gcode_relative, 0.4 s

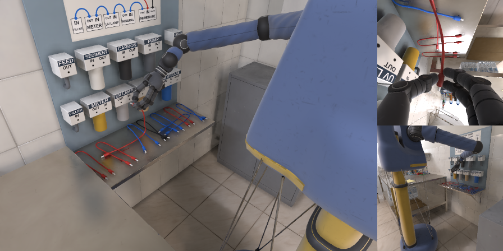R 791 121 1025, 8 72 -69, -100 5 -6, 8, tips 0 -15 175, 15 15 177, -15 16 177. Base. Camera -124 678 1644, 58 -58 -57, -69 -73 4

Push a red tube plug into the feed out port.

G91 G1 X0.2 Y0.4 Z-0.2 A0.0 B0.0 C0.0 S0.0
M100 (index) 0.0 1.1 0.0
M100 (middle) 0.0 1.0 1.0
